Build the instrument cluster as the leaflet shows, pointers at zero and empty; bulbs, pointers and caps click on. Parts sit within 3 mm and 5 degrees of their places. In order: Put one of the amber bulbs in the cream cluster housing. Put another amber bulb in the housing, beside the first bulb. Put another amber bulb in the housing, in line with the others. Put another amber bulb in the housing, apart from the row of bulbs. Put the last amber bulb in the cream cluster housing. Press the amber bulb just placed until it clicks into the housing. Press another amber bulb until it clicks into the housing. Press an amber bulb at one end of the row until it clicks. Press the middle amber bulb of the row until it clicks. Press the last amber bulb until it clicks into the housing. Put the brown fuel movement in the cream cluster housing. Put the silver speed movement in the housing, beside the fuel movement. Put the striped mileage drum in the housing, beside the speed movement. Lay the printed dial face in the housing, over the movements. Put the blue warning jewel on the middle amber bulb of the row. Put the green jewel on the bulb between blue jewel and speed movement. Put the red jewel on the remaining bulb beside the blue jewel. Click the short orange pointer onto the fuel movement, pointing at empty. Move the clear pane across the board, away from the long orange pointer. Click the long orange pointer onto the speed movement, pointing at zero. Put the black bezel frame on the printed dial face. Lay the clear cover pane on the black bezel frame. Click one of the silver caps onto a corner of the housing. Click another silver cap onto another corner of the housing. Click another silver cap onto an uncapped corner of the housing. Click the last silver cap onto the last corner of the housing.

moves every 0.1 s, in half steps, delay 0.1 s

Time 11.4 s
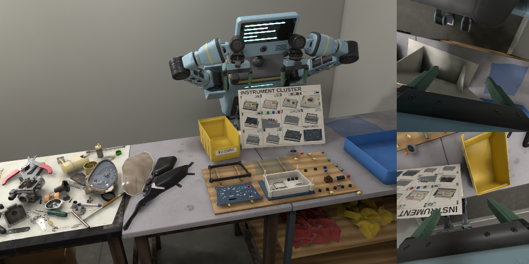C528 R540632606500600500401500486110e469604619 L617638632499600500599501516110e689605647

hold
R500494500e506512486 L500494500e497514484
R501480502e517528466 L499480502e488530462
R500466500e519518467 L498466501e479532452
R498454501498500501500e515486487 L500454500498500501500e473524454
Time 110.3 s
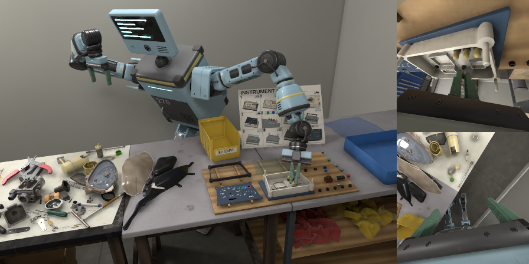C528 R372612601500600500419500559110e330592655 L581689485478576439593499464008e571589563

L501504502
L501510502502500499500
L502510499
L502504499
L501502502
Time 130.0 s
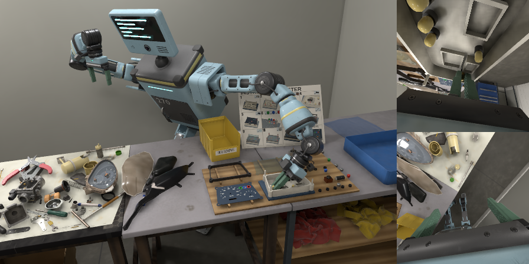C528 R372612601500600500419500559110e330592655 L561692483437577489516499401009e567608547

L500502500500500500497
L500500500500500500497
hold
L500500500500500500497
L499500498500500500505
hold
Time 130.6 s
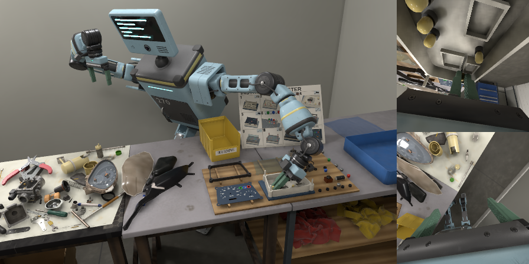C528 R372612601500600500419500559110e330592655 L561692483437577489516499401009e567608547

L500500500
hold
L500498500
L500490500
L500478500
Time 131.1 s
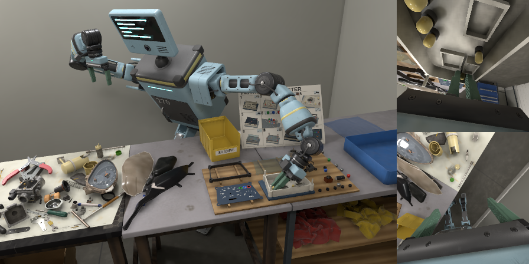C528 R372612601500600500419500559110e330592655 L561692483437577489516499401014e567608547

L500466500503500495500
L500460500504500486500e473446494
L498470501504500474500
L498486501507502460500
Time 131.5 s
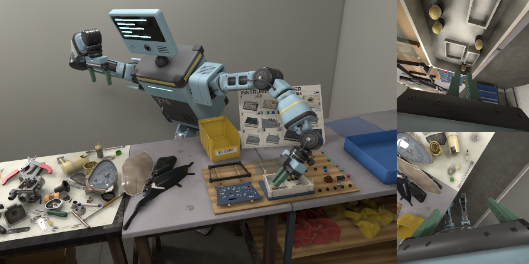C528 R372612601500600500419500559110e330592655 L561685483441580490516499401014e564600546

L498496501509502449500
L498500499510500443500
L496500499509500447500
L498500501507500456500
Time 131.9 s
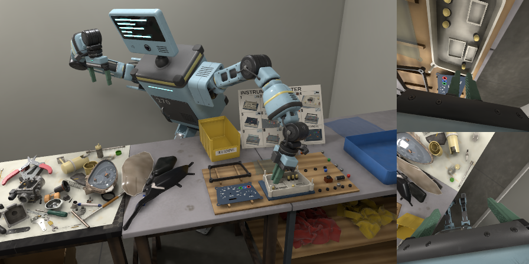C528 R372612601500600500419500559110e330592655 L560684483479598496515500401014e543583540

L500502500505500469500
L500508500502500480500
L500514500501500491500
L500516500
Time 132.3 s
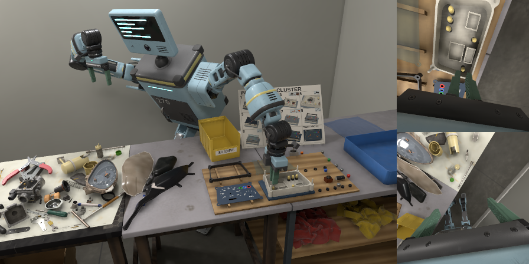C528 R372612601500600500419500559110e330592655 L560685483500600499515500401014e533582536

L499512498
hold
hold
hold
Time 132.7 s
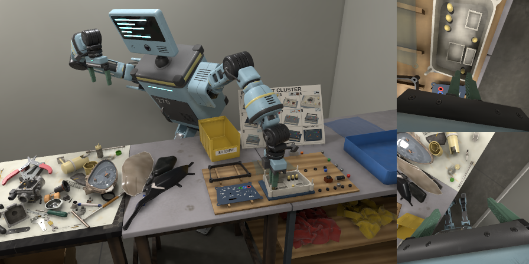C528 R372612601500600500419500559110e330592655 L560687483500600500515500401014e533583535

hold
L502506501500500500486
L502512501
L500520500
L500522500
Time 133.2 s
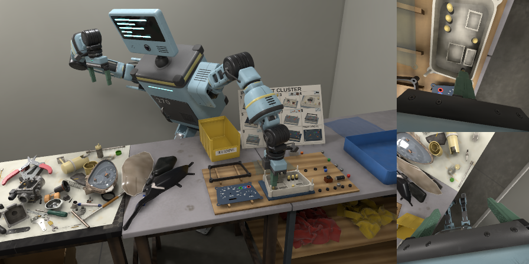C528 R372612601500600500419500559110e330592655 L560689483500600500515500401000e533583535

L500520500
L500522500
hold
hold
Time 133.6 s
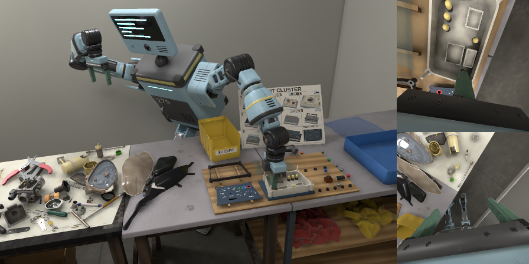C528 R372612601500600500419500559110e330592655 L560690483500600499515499401000e534585534

L507502502
L515484502
L536478501
L554482504
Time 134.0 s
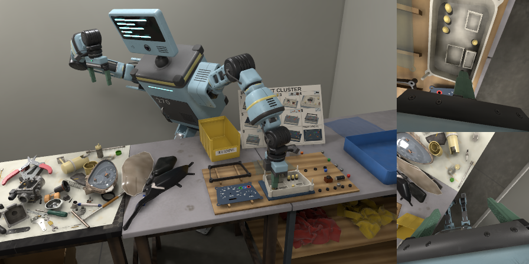C528 R372612600500600500419500559110e330592655 L562689483500600500515500401000e536584535

L566492505
L570500504
L554510504
L532516503
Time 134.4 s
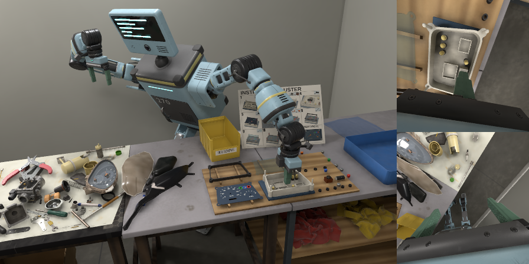C528 R372612601500600500419500559110e330592655 L575687484500600500515500401000e542587537

L515520502
L504522499
L500520500
L500522500
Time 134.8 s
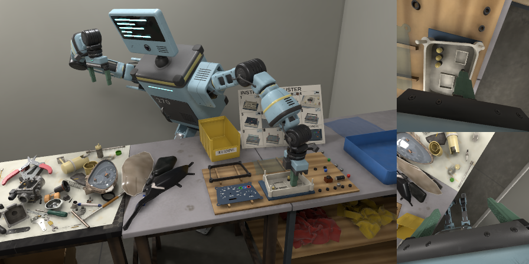C528 R372612601500600500419500559110e330592655 L580690484500600500515500401000e545591536

hold
hold
L499504504
L500490513
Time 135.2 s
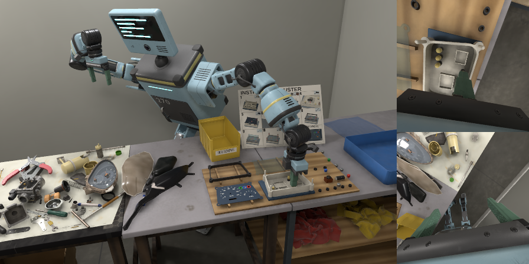C528 R372612601500600500419500559110e330592655 L580690484500600499515499401000e545591536

L500486527
L498488542
L497494553
L499498552
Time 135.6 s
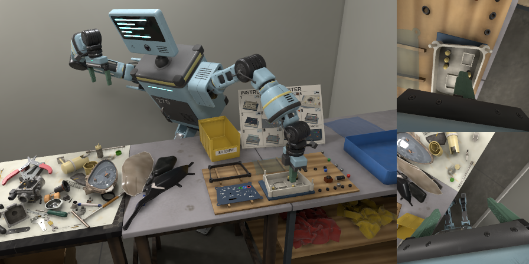C528 R372612601500600500419500559110e330592655 L580688490500600500515500401000e545586539

L500504542
L499508525
L500514513
L501518504
